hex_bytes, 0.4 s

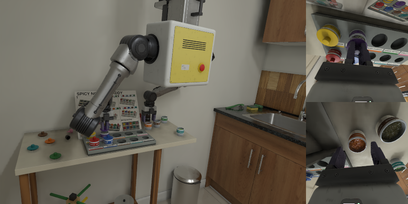R 2 464 1330, 0 100 0, 88 0 47, 68. L -257 447 1093, 0 100 1, 89 0 46, 14. Base. Camera 537, 2 24 97, 100 -8 0

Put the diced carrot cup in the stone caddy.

8108028428007FF80E45C7FF803866800800800E98800800800
